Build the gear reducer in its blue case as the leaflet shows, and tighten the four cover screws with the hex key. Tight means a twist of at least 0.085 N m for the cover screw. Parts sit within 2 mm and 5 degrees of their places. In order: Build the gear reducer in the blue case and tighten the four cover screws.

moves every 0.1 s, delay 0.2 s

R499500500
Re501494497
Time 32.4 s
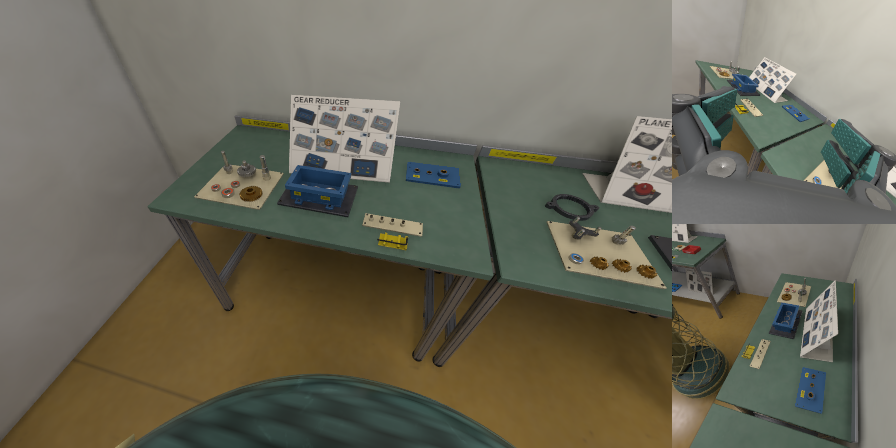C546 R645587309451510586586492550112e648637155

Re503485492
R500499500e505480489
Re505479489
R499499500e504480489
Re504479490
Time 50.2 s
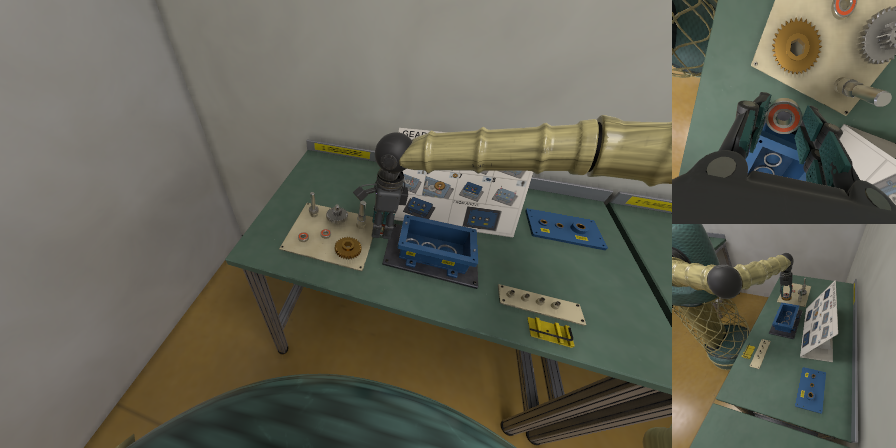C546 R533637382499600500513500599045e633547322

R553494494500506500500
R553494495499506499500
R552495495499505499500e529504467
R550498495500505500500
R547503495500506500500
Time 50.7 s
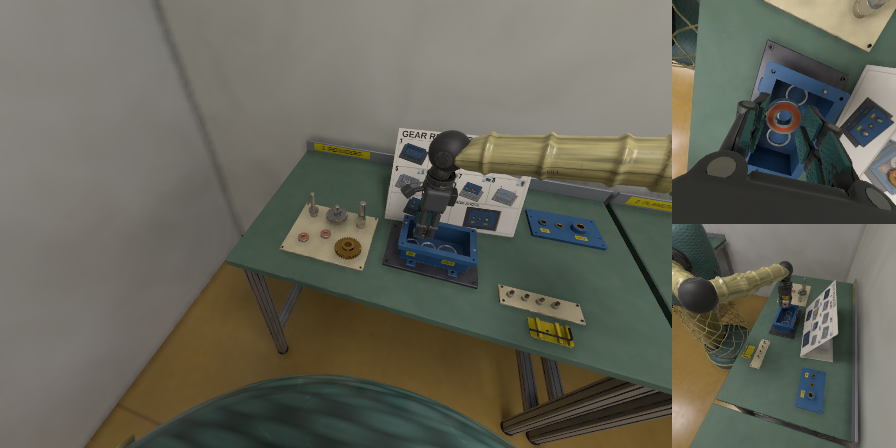C546 R562634380499600500524500597045e652546304

R531508497
R514513499
R503510500
hold
hold
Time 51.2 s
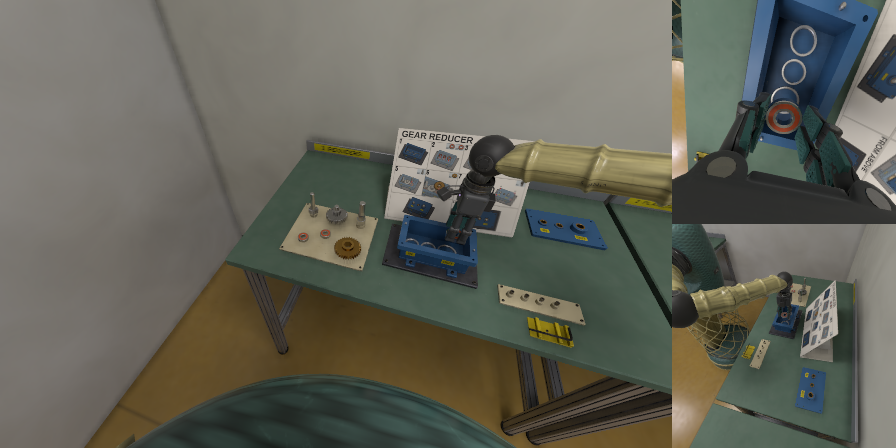C546 R582637378499600500531500595045e661550292

R500504500
R500510500
R500515500
R500517500
R500518500
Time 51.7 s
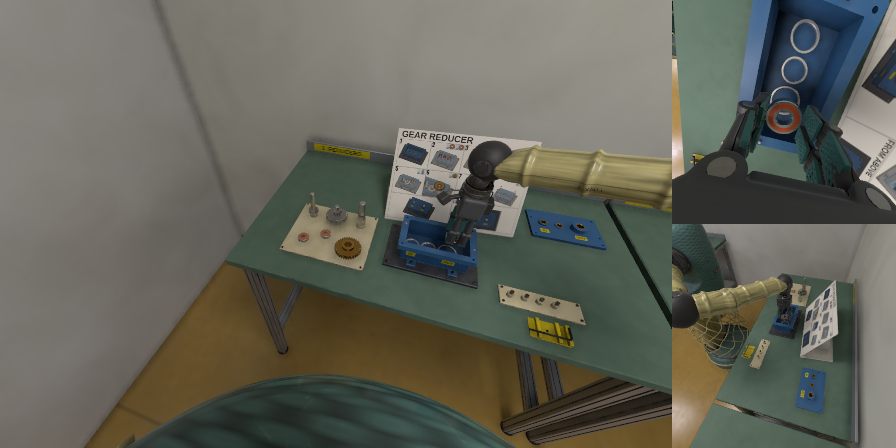C546 R582640378500600500531500595045e662551292

R500518501501500499500
R500517501
R499517500
R499514500
R500511500
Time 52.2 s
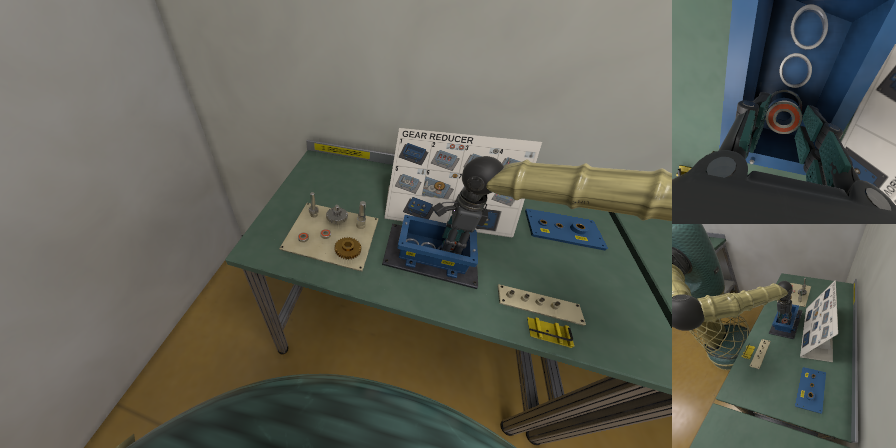C546 R582650378500600500531500595045e661554294

R500507500
R500507499e501506500
hold
hold
hold
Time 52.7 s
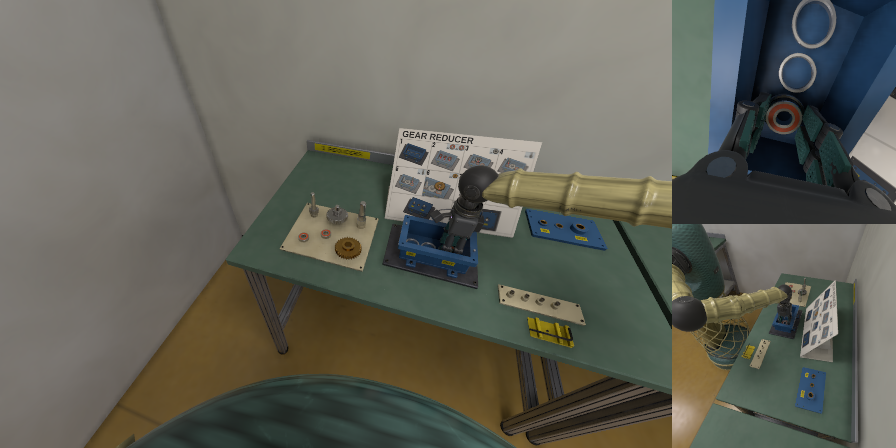C546 R582656378500600501530499595045e661557295

R500499500
hold
hold
hold
hold
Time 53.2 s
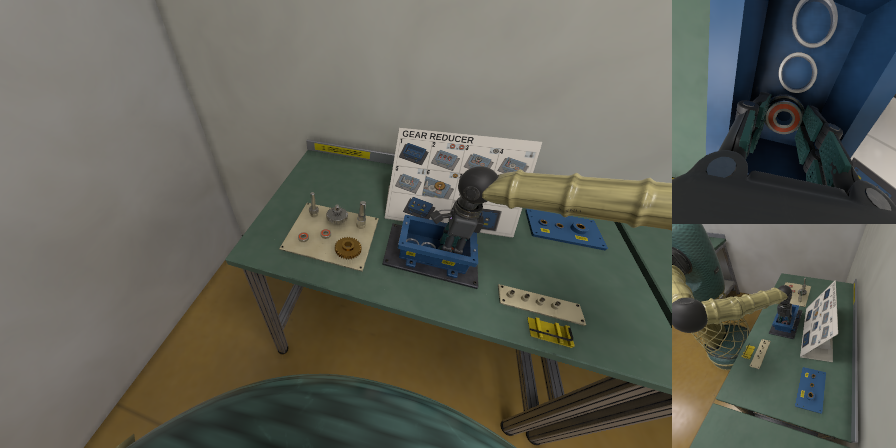C546 R582656378500600501531499595045e661557295

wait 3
R500500500500500500510
R500500500500500500505
hold
R499499500
R499497500
R500487499
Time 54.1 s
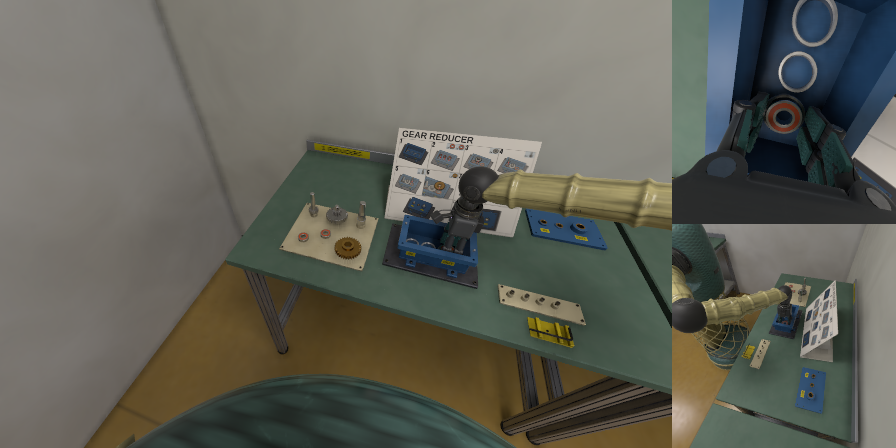C546 R582656378500600501531499595050e661557295

R500475499
R500463500
R496457501500499500500
R483461504500495500500
R469470507499490500500e485487517
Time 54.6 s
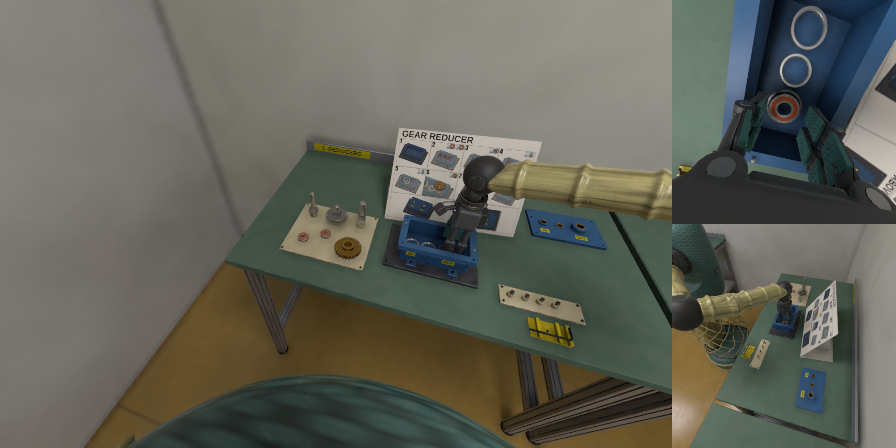C546 R582646378500600501531499595050e662553293

R456484511499486499500e477493529
R449495513500483499500
R446499513500482500500
R446499514500483500500
R446499513500483500500
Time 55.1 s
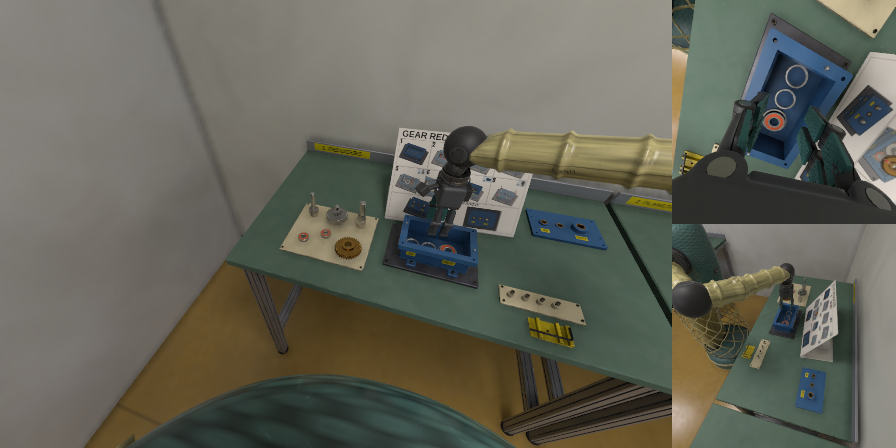C546 R565633382500600501511499599050e653546303

R447499513500483500500e465503533
R446499513500482500500
R447500513500482501500
R446499513501483501500
R446499513501483500500
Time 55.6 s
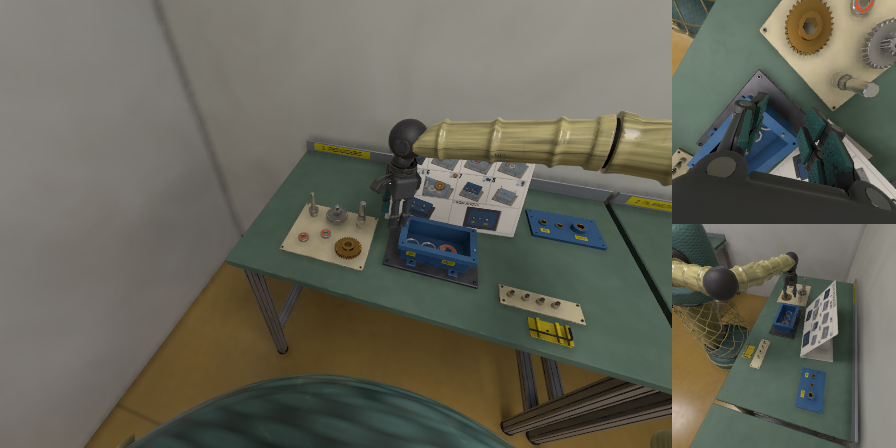C546 R536633389501600500478500598050e633546322

R447500513500483500500
R447500513500482500500
R447501513501482501500e458510522
R450505512501483501500
R463517509500487500500
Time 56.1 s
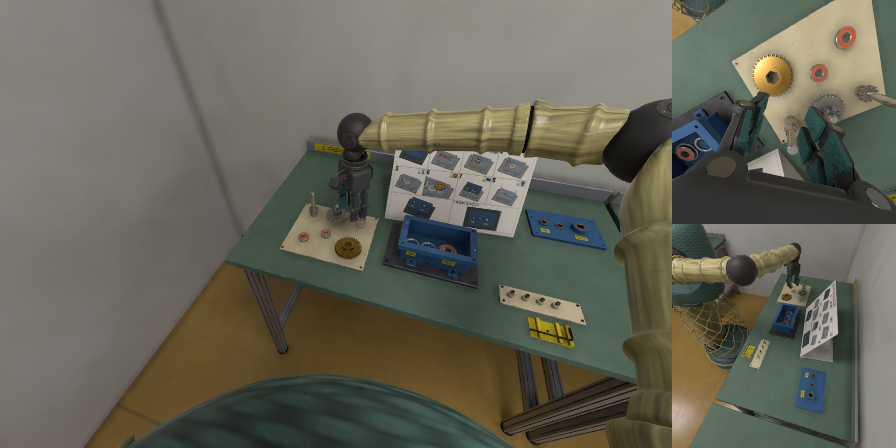C546 R508633396501600500448501585050e610548337

R476528506500492500500
R490535503
R498535500
R501529500
R500521500
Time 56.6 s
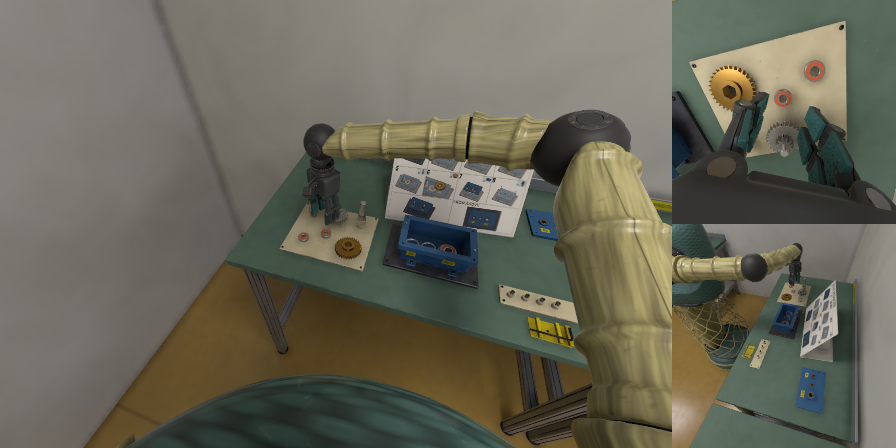C546 R490643400500600499432501573050e594556345

R500510500501500500500
hold
hold
R500500500
hold
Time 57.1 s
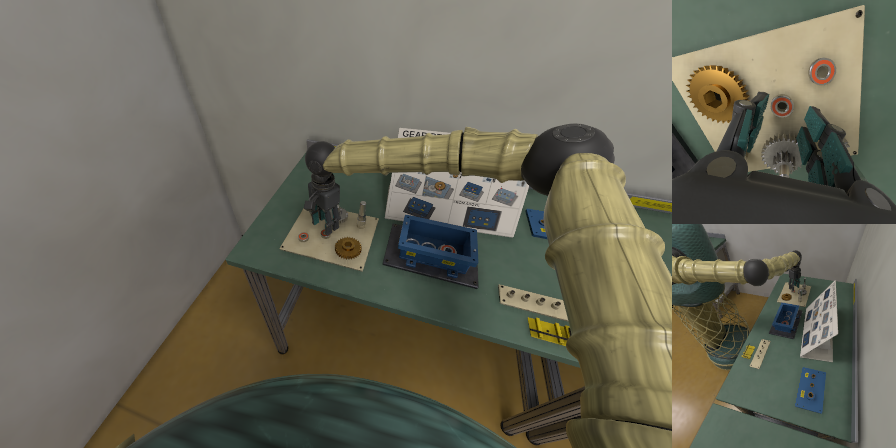C546 R490653400500600500432500573050e593561346

hold
R500500500
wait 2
R499507498500500500497
R499514496
R500518497
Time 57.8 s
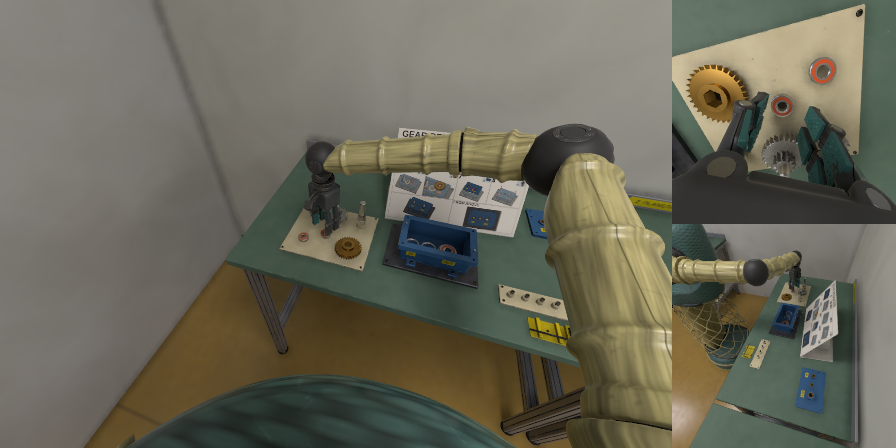C546 R490653400500600501432500573050e593561346

R500516499
R500510500
hold
hold
hold
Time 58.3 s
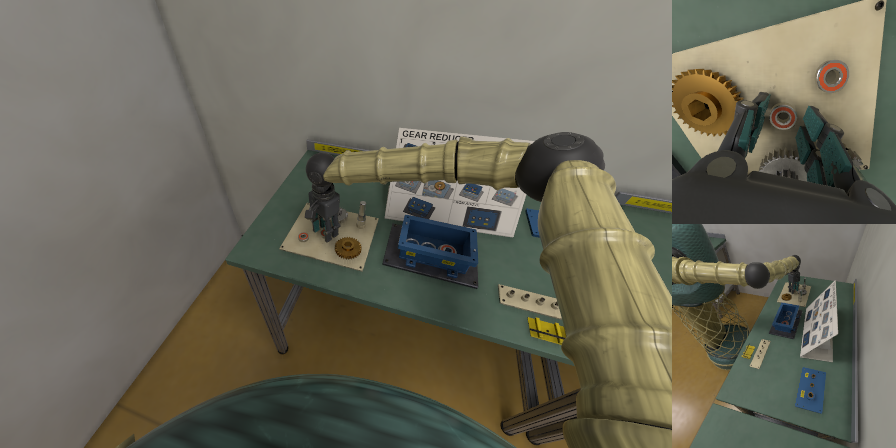C546 R490660399500600500432500573047e592565346

hold
R500500499500500500476
hold
hold
hold
hold
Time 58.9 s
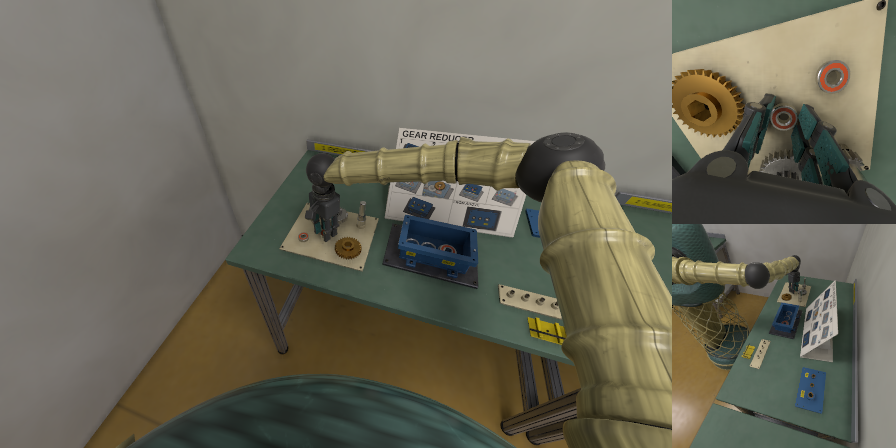C546 R490660399500600501432500573033e593565346

hold
R500485500
R503469499500501500500
R516462496500506500500
R530465493500512500500
R543474491499517501500
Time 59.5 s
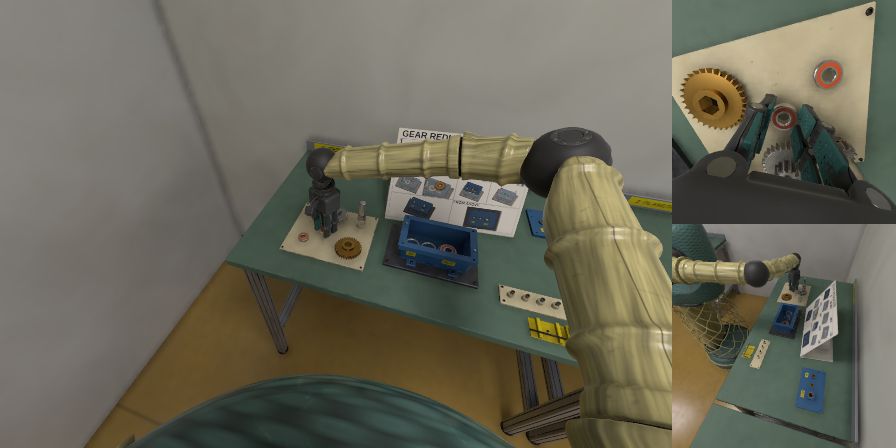C546 R491654399500600501432499574032e594561345

R550484489499519500500e545490479
R553489488499520500500
R553490488499520500500
R553490488500521500500
R553491488500521500500
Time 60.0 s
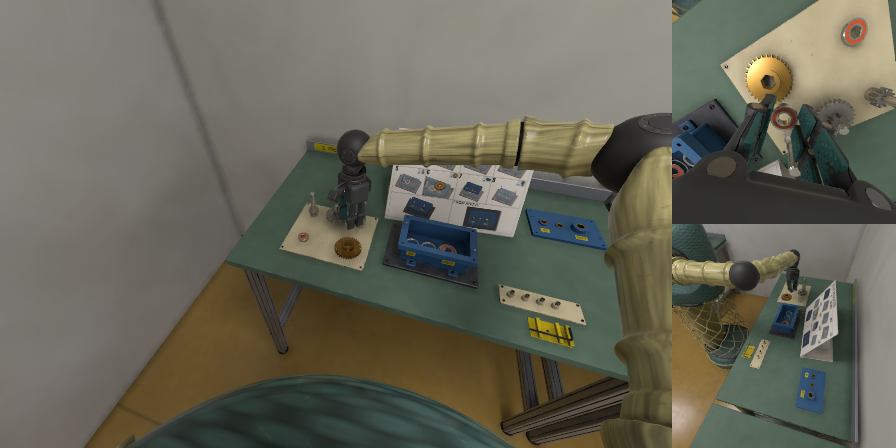C546 R513641394500600501457499590032e614552335

R553490488499520500500
R553489488499520499500
R553490488499520499500
R553491488499521500500e536497466
R553494488500522500500e535500465
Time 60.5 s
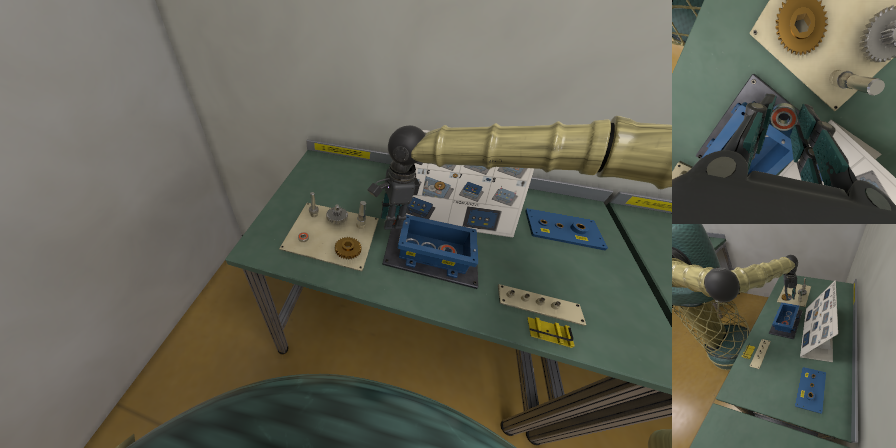C546 R541636388499600501494499600032e637547319

R549501489500521500500e530502468
R535514492500514499500e519507480
R519526496499506499500
R506534499
R501535500
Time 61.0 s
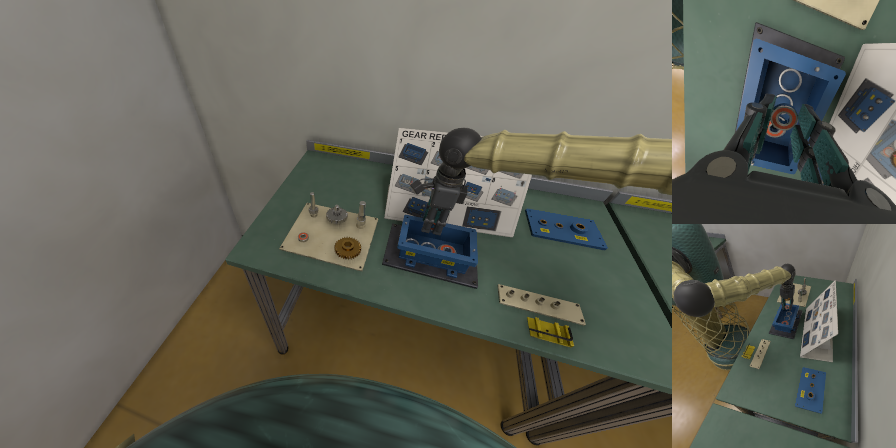C546 R567636383499600501529499596032e653547303

R500530500
R500522500
R499512499
hold
hold
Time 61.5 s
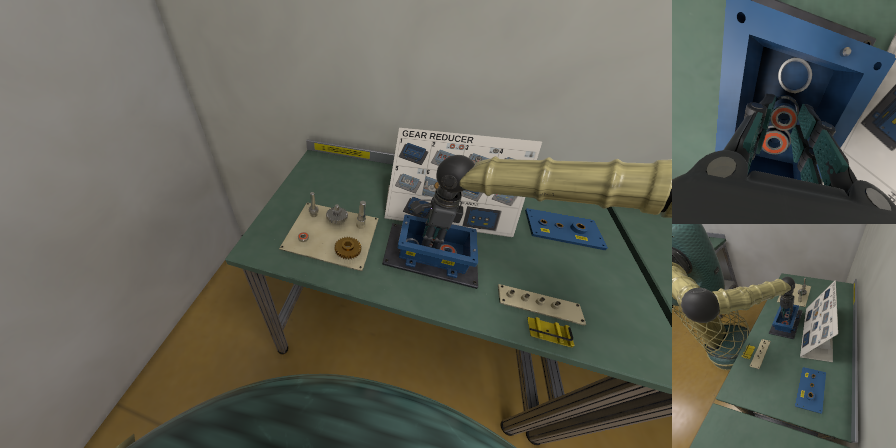C546 R569652382500600500530500595032e653554305

hold
hold
hold
R500501501
R500503501
R500505500501499500500
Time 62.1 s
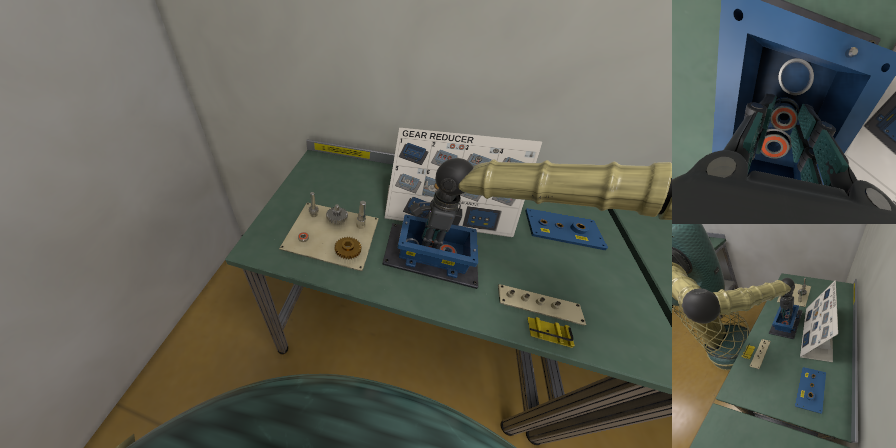C546 R569653382500600500530500595032e653555305

R500506500
R500506500500500500500
R499506500
hold
hold
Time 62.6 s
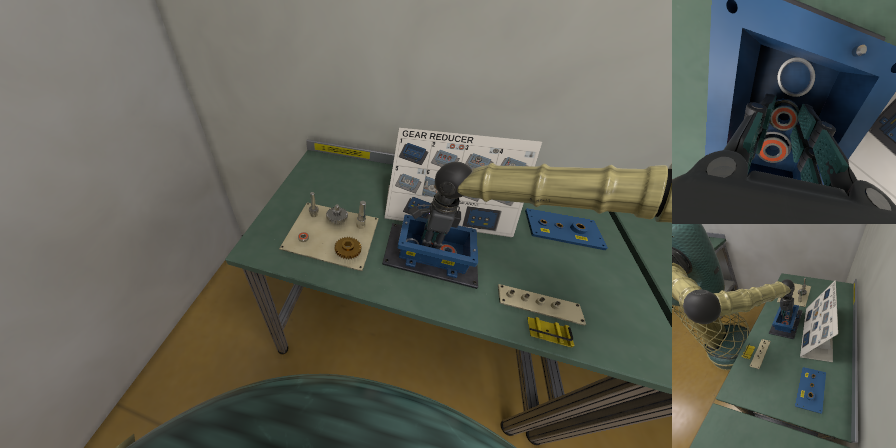C546 R569655383500600501530499595032e653556306

hold
R500499500500500500500
hold
hold
R499500500
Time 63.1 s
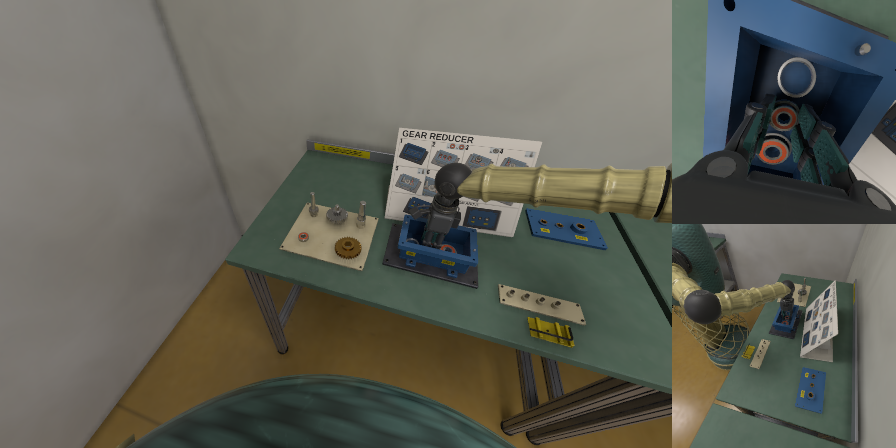C546 R569656382500600500530500595032e653556305

R499500500500500500510
R499500500500500500508
hold
hold
R500499500
R500491500
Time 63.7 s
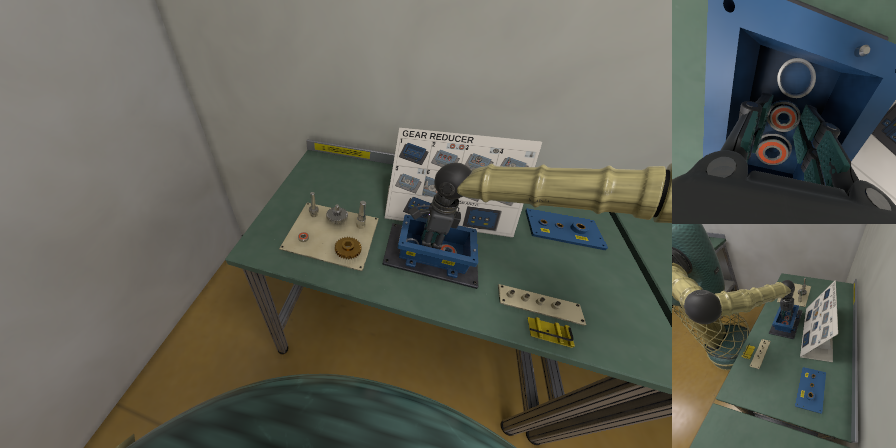C546 R569656382499600500530500595040e653556306

R500480500
R499469500
R499461500
R493457501
R486459501500499500500
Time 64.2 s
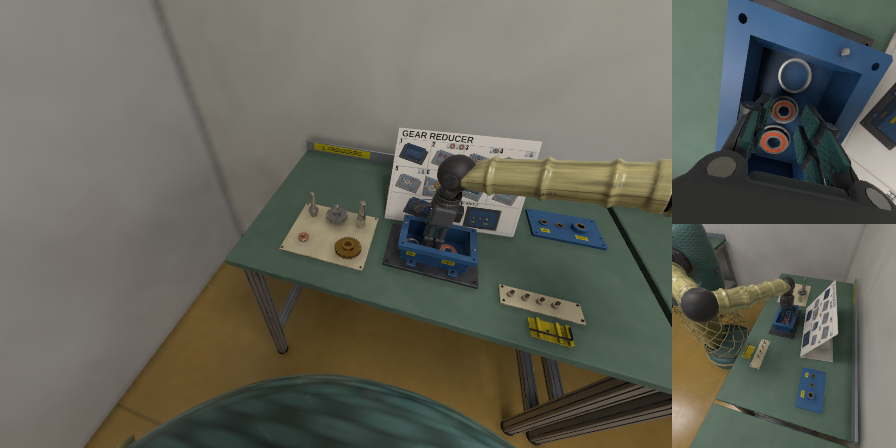C546 R569649382500600500530500595040e653552304

R471475504500497500500e486490513
R457494506500495500500
R450508508500494499500
R449510508500494500500
R450510507500495500500
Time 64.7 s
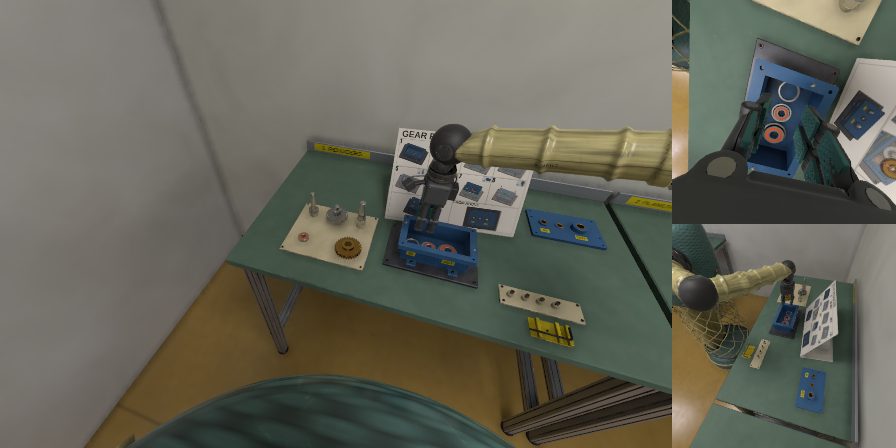C546 R558633384499600501526500597040e648545308

R450510506500495500500
R450511507500494500500e465508529
R450511508500494500500e464510528
R450511507501495501500
R449510507501495501500
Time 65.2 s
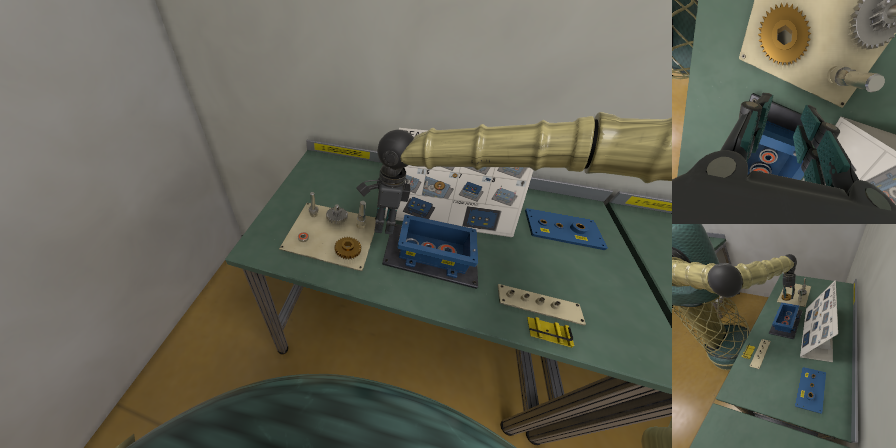C546 R531639388500600500516500599040e629546325

R450510507501494500500
R450510507500494500500
R450511507500495500500
R450511507501495501500
R451510507501494501500
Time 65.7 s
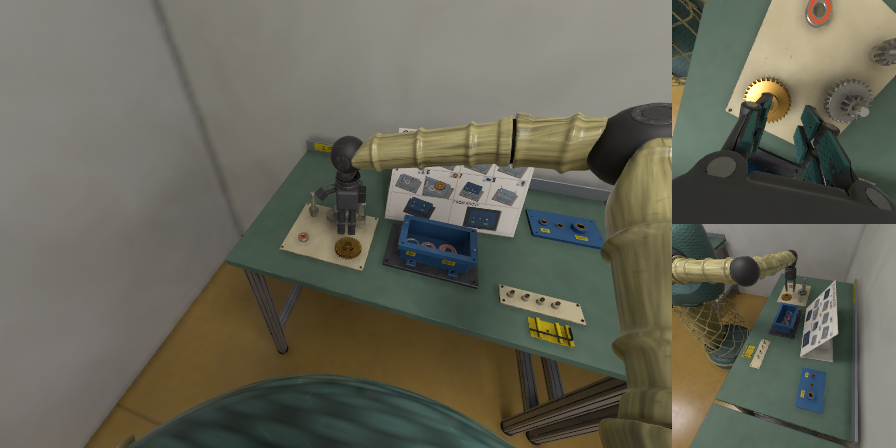C546 R504645391500600500505500600040e607550339

R452511507501494500500
R461511505501496500500
R474509503501497500500
R488505502
R497502501500500501500
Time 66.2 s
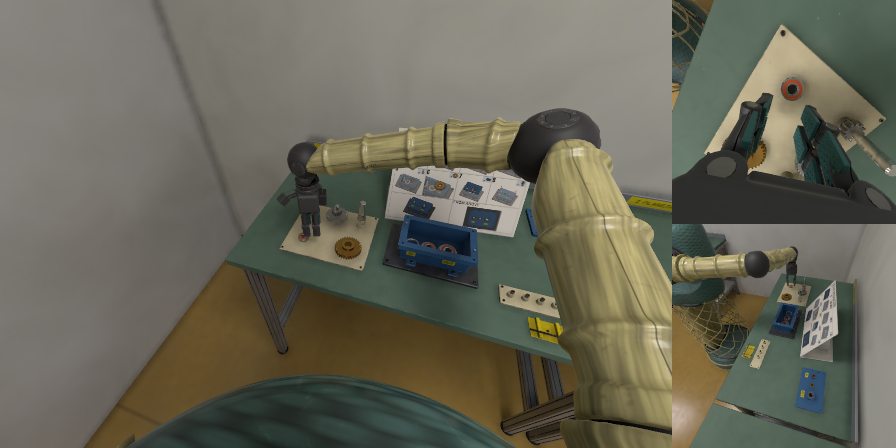C546 R479651395500600500496500600040e584556347

hold
hold
R500507500500500500508
R500514500
R500518500e501513501
